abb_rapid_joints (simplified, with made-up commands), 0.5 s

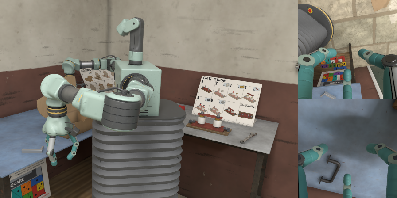R joints 98 90 -100 101 -125 107 116, 349 -562 92, -1 0 -100, 76 65 -1, 84, tips 0 -50 147, 43 25 147, -44 25 147. L joints 113 77 -106 133 -118 111 90, 328 351 150, -1 0 -100, 33 94 0, 50, tips 0 33 147, 29 -16 147, -29 -17 147. Torso joints 337. Base. Camera 230 1237 590, -21 -94 -25, -98 20 6
T_ROB_R: MoveAbsJ [97.6,90.2,-99.7,100.8,-124.7,106.9,116.4], v10, fine, tool0;
T_ROB_R: g_MoveTo 84.4;
T_ROB_R: Set_thumb [0.0,-50.4,146.6];
T_ROB_R: Set_index [43.3,24.7,146.9];
T_ROB_R: Set_middle [-43.7,25.1,146.6];
T_ROB_L: MoveAbsJ [112.8,76.8,-105.8,133.5,-117.8,111.2,90.4], v10, fine, tool0;
T_ROB_L: g_MoveTo 50.2;
T_ROB_L: Set_thumb [0.0,33.1,146.8];
T_ROB_L: Set_index [28.8,-16.3,147.1];
T_ROB_L: Set_middle [-28.7,-16.6,146.8];
Set_torso [337.5];
Set_base [0.0,0.0,0.0];

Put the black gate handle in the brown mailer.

T_ROB_R: MoveAbsJ [97.6,90.2,-99.7,100.9,-124.6,106.9,116.5], v60, fine, tool0;
T_ROB_R: g_MoveTo 84.6;
T_ROB_R: Set_index [43.7,24.8,146.9];
T_ROB_R: Set_middle [-43.8,25.1,146.5];
T_ROB_L: MoveAbsJ [112.8,76.8,-105.8,133.4,-117.8,111.2,90.4], v40, fine, tool0;
T_ROB_L: Set_thumb [0.0,33.3,146.7];
T_ROB_L: Set_index [28.6,-16.1,147.1];
T_ROB_L: Set_middle [-28.2,-16.9,146.7];
Set_base [1.4,-1.4,2.4];
